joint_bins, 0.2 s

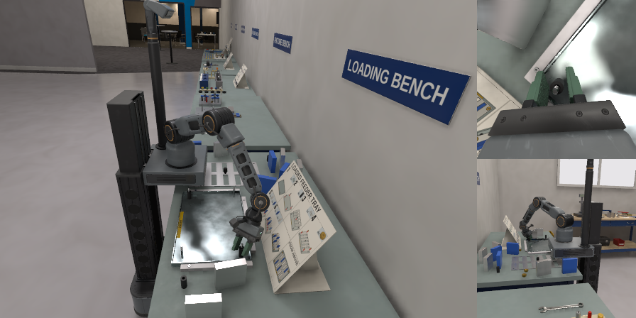R joints 50 59 82 -54 45 -60, 334 -487 41, -36 -46 -81, -79 61 0, 32. Torso joints 589. Base. Camera 254 -1161 779, 7 88 -47, 100 -6 4

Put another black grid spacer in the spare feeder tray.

128 128 128 128 128 128 86 128 128 128 128
